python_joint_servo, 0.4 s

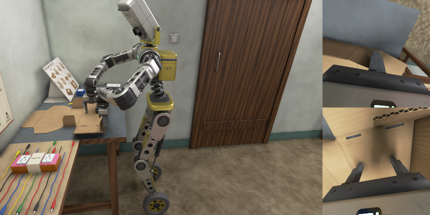R joints 69 17 -98 88 70 -76 -17, 414 -31 15, 0 0 -100, -100 -2 0, 77. L joints 57 58 -86 124 62 -80 69, 317 209 42, 0 0 -100, -1 100 0, 0. Torso joints 450. Base. Camera 193 1317 657, -17 -89 -41, -99 16 5
right.servo_j([1.211, 0.304, -1.703, 1.530, 1.228, -1.331, -0.299])
right.gripper.move(0.077)
left.servo_j([0.989, 1.013, -1.501, 2.169, 1.074, -1.397, 1.197])
left.gripper.move(0.000)
torso.move(0.450)
base.move(0.000, 0.000, 0.000)

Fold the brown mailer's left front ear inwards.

right.servo_j([1.197, 0.299, -1.712, 1.515, 1.219, -1.316, -0.303])
right.gripper.move(0.078)
left.servo_j([1.061, 0.765, -1.495, 1.963, 1.125, -1.454, 1.216])
torso.move(0.448)
